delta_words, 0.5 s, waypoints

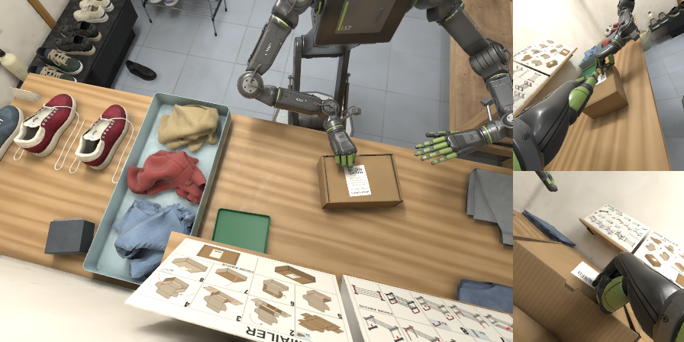R 322 982 371, 20 74 -65, 21 -68 -71, 0, tips 21 44 81, 17 48 125, 6 43 74, -10 40 66, -22 39 60. L 606 925 409, -31 95 -7, 93 32 19, 27, tips 55 -104 74, 27 -142 99, 4 -150 106, -18 -145 97, -40 -123 85. Base. Camera 1078, -1 94 34, 100 1 0

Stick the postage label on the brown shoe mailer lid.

R left 1 up 12 away 2 tipaway 0t500500500i500499500m500500500r500500500l500500500 L right 0 open 1i500497496m500497496r500500500l500500500
